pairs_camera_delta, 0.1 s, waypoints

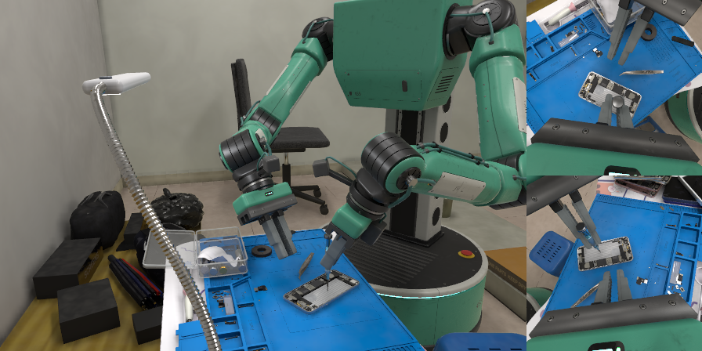R 42 139 749, 40 89 -22, -79 21 -58, 11. L 117 146 706, -36 79 49, 55 -24 80, 9. Camera 410, -3 -96 -28

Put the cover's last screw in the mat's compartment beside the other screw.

R: position x=+10 y=+38 z=-27 rotation rx=+0.1 ry=-2.0 rz=-0.3 | L: position x=+0 y=+5 z=+2 rotation rx=-0.1 ry=-0.7 rz=-0.5 grip=-8
